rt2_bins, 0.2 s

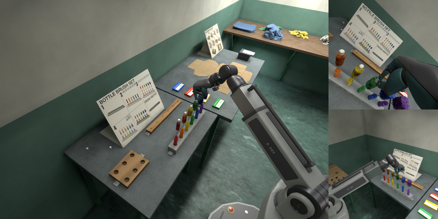R 637 -216 242, 0 0 -100, 100 3 0, 0, tips 16 39 122, 21 53 120, 6 37 87, -9 31 79, -18 32 71. Base. Camera 353 583 874, 39 -64 -66, -82 -57 6

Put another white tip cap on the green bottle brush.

0 128 128 128 128 128 128 255 128 132 126 128 128 128 128 128 128 128 128 128 128 128 128 128 128 128
